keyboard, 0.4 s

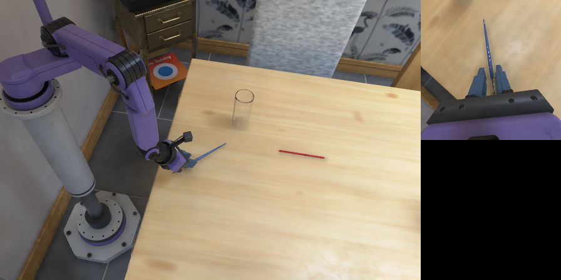R -29 922 595, 50 79 36, 59 -1 -81, 24. Camera 1670, 4 80 59, 100 -4 0

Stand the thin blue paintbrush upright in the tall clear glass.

> f8
